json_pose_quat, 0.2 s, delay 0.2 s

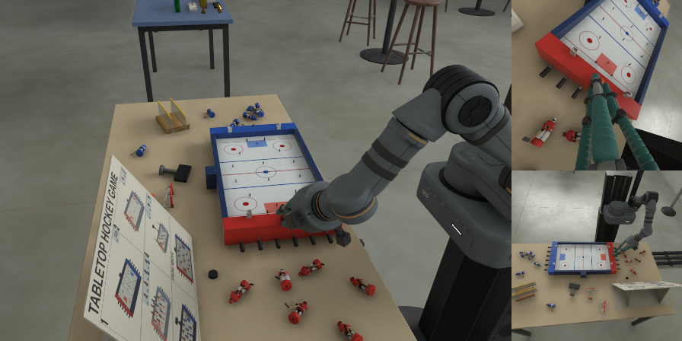R 491 -63 84, 19 -70 -69, -18 -71 68, 20. Base. Camera 724 698 739, -17 -82 -55, -98 19 1
{"arm": {"position": [0.491, -0.063, 0.084], "rotation": [0.377, 0.917, -0.047, 0.121], "gripper": 0.020}, "base": [0.000, 0.000, 0.000]}

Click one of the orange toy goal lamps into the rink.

{"arm": {"position": [0.492, -0.063, 0.077], "rotation": [0.377, 0.917, -0.047, 0.122], "gripper": 0.011}}
